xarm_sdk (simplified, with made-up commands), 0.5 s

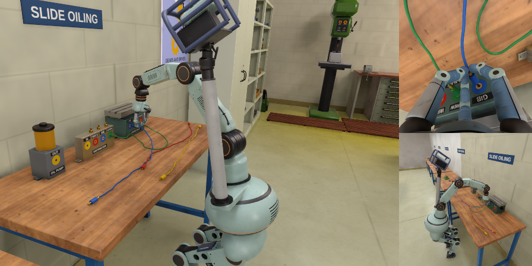R 552 -53 79, 6 2 -100, 74 67 6, 0, tips 0 -1 146, 12 9 146, -7 2 143. Base. Camera -528 1111 575, 48 -82 -32, -85 -52 5
arm.set_servo_cartesian([552.0, -53.1, 79.4, 176.7, 1.4, 132.4])
arm.set_gripper_position(0)
arm.move_thumb(0.0, -1.4, 145.8)
arm.move_index(11.9, 8.9, 145.8)
arm.move_middle(-6.7, 2.0, 142.5)
base.move(0.0, 0.0, 0.0)

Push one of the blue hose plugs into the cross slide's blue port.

arm.set_servo_cartesian([560.8, -53.1, 74.4, 176.6, 1.5, 132.4])
arm.move_thumb(0.0, 9.8, 138.5)
arm.move_index(-4.1, -1.9, 136.5)
arm.move_middle(2.5, -1.6, 137.3)
base.move(0.2, 0.0, 0.0)
